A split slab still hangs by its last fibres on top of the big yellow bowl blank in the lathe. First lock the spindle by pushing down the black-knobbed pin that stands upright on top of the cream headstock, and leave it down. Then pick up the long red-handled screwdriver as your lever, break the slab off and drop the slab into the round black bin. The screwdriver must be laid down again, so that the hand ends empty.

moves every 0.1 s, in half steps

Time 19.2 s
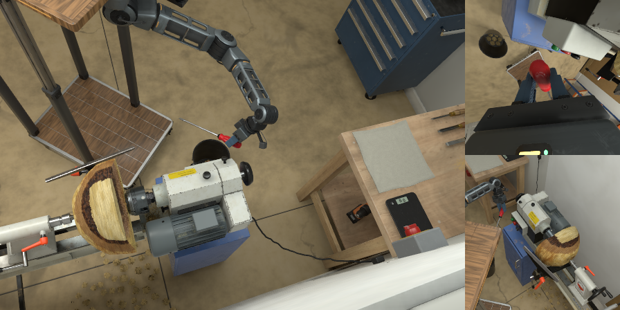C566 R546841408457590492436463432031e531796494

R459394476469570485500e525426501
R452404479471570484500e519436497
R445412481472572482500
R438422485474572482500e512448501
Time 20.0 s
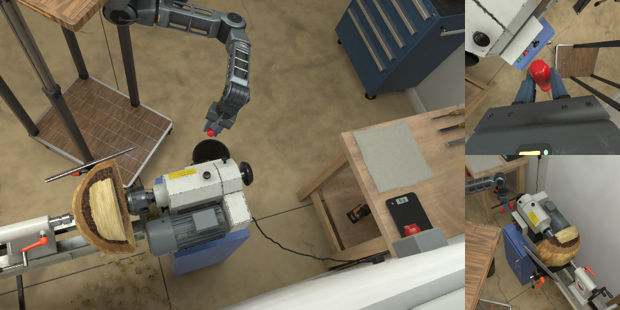C566 R521808402476597491409481537031e537773495

R414434512476572481500
R412434517476572481500
R411434523479572480500
R410436527479572478500
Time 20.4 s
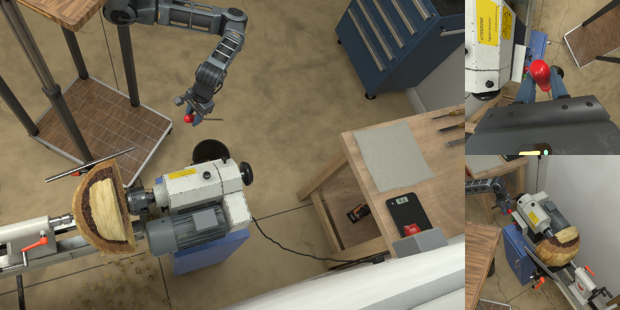C566 R503795406484598485439503579031e538768496

R411440530479572478500
R413442530479572478500
R415444529479572478500
R418446525482572476500e500480471
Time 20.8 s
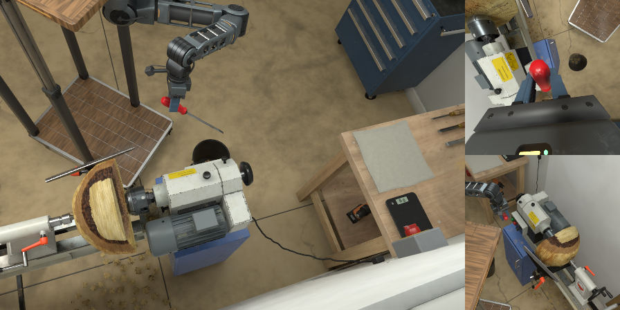C566 R486783411491597476489523597031e538762494

R422450520484574477500e498466468
R425452515484574475500e496452468
R427454509486574475500e494438467
R427460503487574478500e491452456
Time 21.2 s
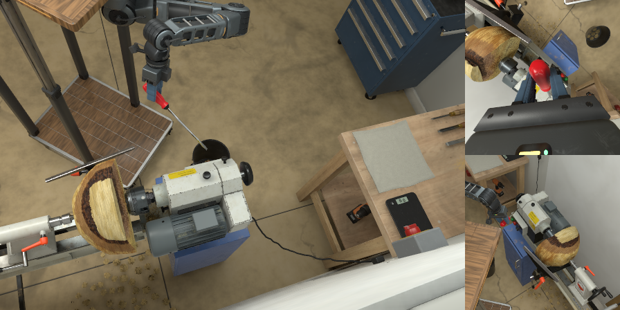C566 R471774414493595470544530585031e537753487

R429458495487576478500
R430464491489576478500
R430470489492576477500
R428476489492574477500
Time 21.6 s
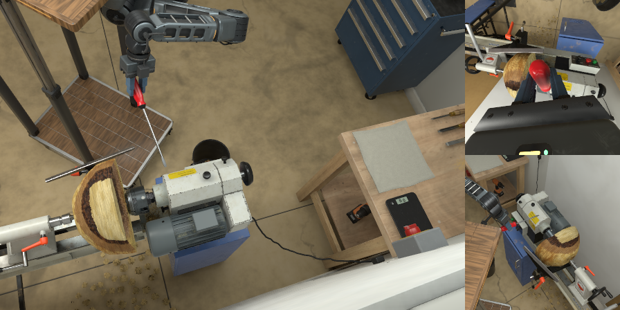C566 R456768412490594468586524545031e534747474

R429486493494574478500
R434496499496572478500
R449506505497560482500
R463510506497542487500
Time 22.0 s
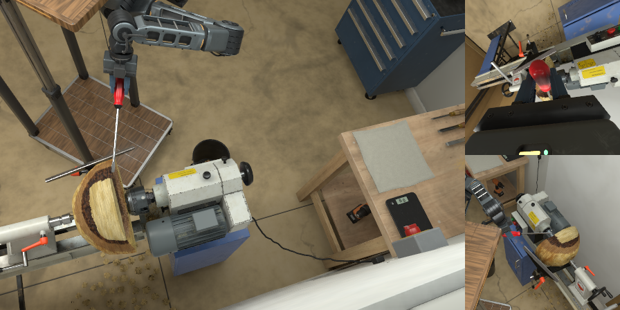C566 R444768411489595470599512500031e529745458

R480506505498522491500
hold
hold
R499496504498500501500
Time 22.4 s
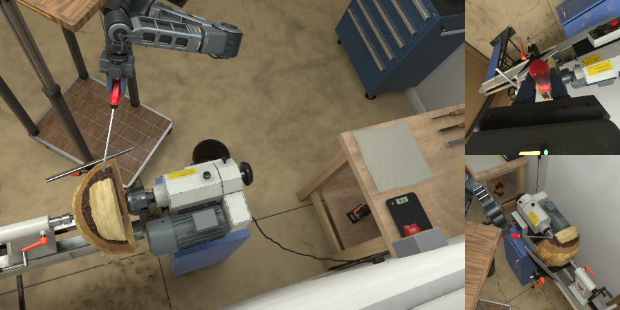C566 R443769411490595471599509494031e528745455

hold
R498496501
hold
hold
R507512498500504500500
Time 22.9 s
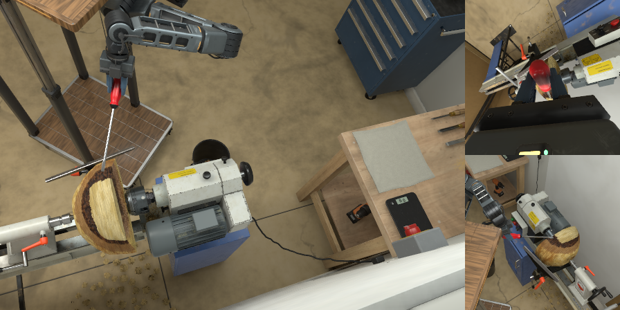C566 R443769411489595470599510494031e528745456

R514528494500508500500
R521538491499510502500
R519538491499510502500
R518534486499510502500
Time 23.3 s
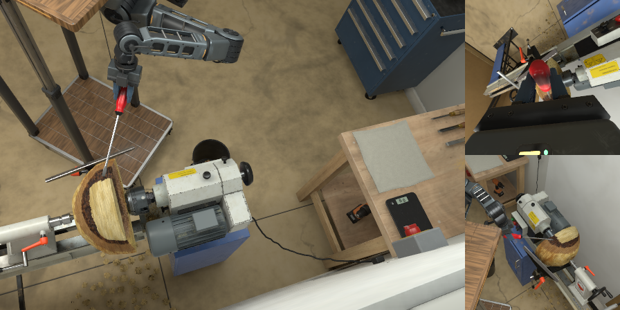C566 R447777409485594470598511486031e531755459

R513528483499508502500
R506520477
R501514473502500499500
R497512472501500498500
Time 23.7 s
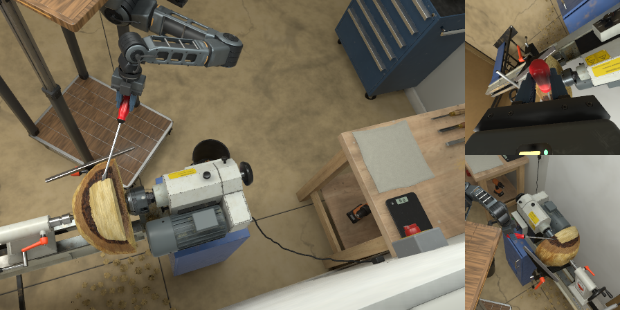C566 R449781404484594469598511484031e531762460

R497512472498500499500
R497512472496500501500
R497514474494498500500
R496514478491498502500
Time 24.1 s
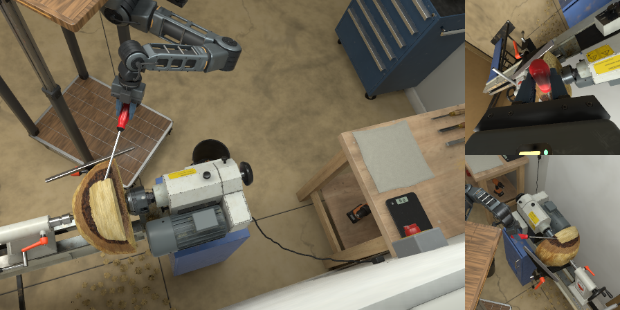C566 R449785398484592465598511484031e530765459

R495516480487500503500
R497516482485500502500
R495514486485498502500
R497510487
